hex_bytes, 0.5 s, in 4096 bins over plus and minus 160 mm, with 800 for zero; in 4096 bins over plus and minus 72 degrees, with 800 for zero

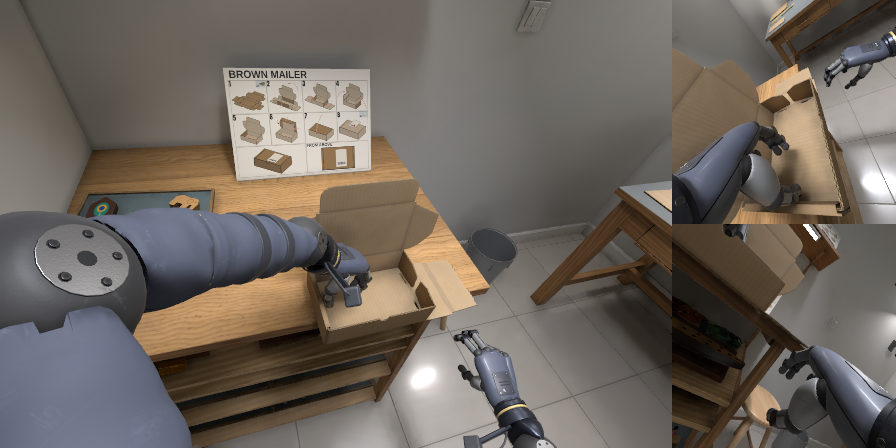R 361 687 314, -9 73 68, -10 -68 72, 52, tips 15 13 125, 23 80 125, 7 80 126, -10 41 66, -21 39 60. L 76 545 359, -2 100 -2, -79 -3 -61, 52, tips 15 -13 124, 23 -80 125, 6 -80 125, -9 -40 66, -22 -39 59. Base. Camera 1437, 8 70 71, 99 -11 0

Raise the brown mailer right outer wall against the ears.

80080080080080080076A8008008008008008008008008008008008008008008008227D0A668058067D07648008008008008008008017F2802800800800800800800800800800
